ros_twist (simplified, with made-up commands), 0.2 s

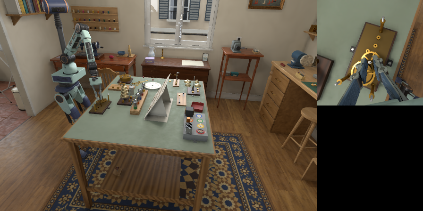R 449 -297 88, 21 -30 -93, -81 -58 0, 18. Base. Camera 1183 -1716 890, -12 86 -50, 99 15 2

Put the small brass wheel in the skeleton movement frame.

twist: {linear: {x: 0.000, y: 0.010, z: 0.085}, angular: {x: 0.00, y: 0.00, z: 0.00}}
gripper: {position: 0.018}
cmd_vel: {linear: {x: 0.000, y: 0.000}, angular: {z: 0.00}}
